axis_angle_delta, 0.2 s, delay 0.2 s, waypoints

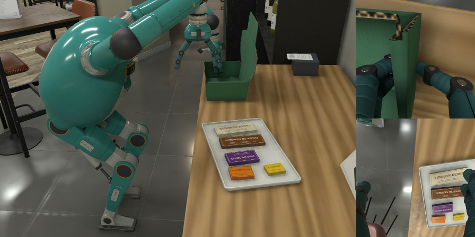R 467 -290 1012, 0 -1 -100, 100 9 0, 126, tips 0 -75 145, 12 74 146, -12 74 146. L 555 115 813, 16 -13 -98, -4 99 -13, 3, tips 0 7 142, 12 -14 146, -12 -14 146. Base. Camera 492 -1490 1487, -7 86 -50, 100 7 -3

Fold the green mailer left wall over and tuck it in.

right position: 0.1 0.0 -0.1; rotation: 0.65 0.76 -0.06 0.1; gripper: 12.6; thumb: 0.0 -0.1 0.0; index: 0.0 0.0 0.0; middle: 0.0 0.0 0.0
left position: 0.1 0.0 -0.1; rotation: 0.57 0.64 0.52 0.1; gripper: 0.0; thumb: 0.0 -1.5 -0.8; index: 0.0 1.4 -0.6; middle: 0.0 1.7 -0.7
base: 5.4 -6.0 2.9
